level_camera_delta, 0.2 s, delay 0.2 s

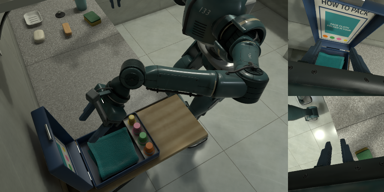R -146 670 1053, 6 98 -17, -93 -1 -38, 22. L -158 577 308, -61 72 -33, -48 0 88, 68. Base. Camera 837, 0 81 59, 100 0 0

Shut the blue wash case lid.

R500500500 L469424491489499520500 B500500500
